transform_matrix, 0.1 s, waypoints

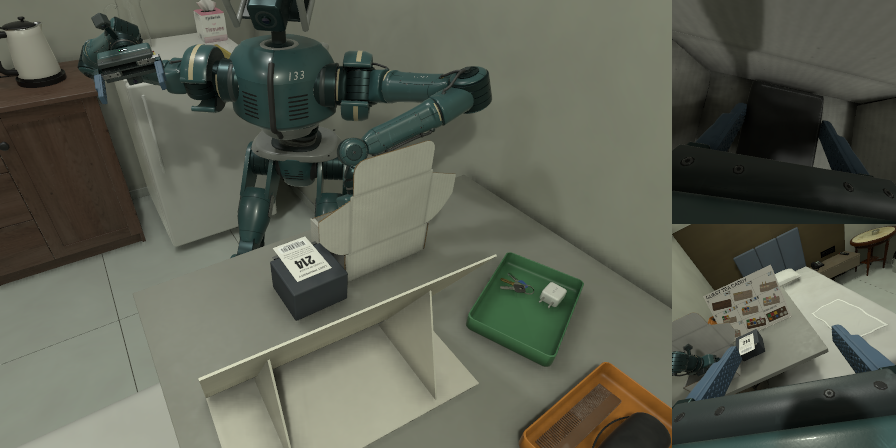R 375 -233 334, 84 46 -29, 44 -89 -13, 110. L 444 290 32, 40 30 -87, 60 -80 0, 87. Base. Camera 1211 296 681, -78 -9 -62, -12 99 0
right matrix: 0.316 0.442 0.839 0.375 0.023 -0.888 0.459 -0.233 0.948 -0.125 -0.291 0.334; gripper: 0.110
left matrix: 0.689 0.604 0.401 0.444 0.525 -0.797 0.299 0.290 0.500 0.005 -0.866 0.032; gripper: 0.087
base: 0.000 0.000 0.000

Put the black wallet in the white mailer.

right matrix: 0.316 0.443 0.839 0.375 0.023 -0.888 0.459 -0.233 0.948 -0.126 -0.291 0.334
left matrix: 0.683 0.612 0.398 0.444 0.531 -0.791 0.305 0.290 0.501 0.003 -0.865 0.028; gripper: 0.104
